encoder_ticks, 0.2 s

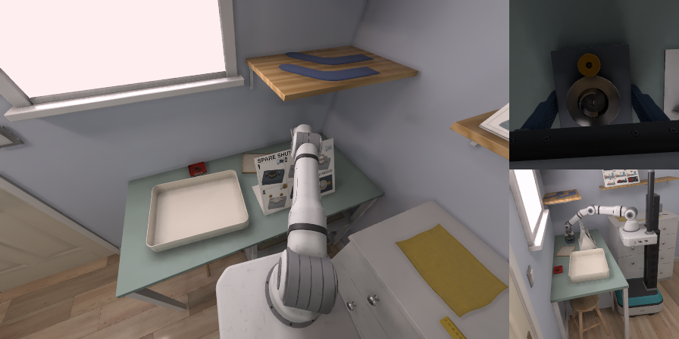R joints 24 79 46 -18 48 69, 734 -350 17, 4 -27 -96, -99 -14 0, 90. Torso joints 598. Base. Head -14 48. Camera 1 131 828, 65 -16 -74, -24 -97 0
2316,2941,2572,1841,2598,2838,90,598,0,0,2048,1890,2594

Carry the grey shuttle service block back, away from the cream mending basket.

2316,2939,2575,1841,2597,2839,104,599,0,0,2048,1891,2593
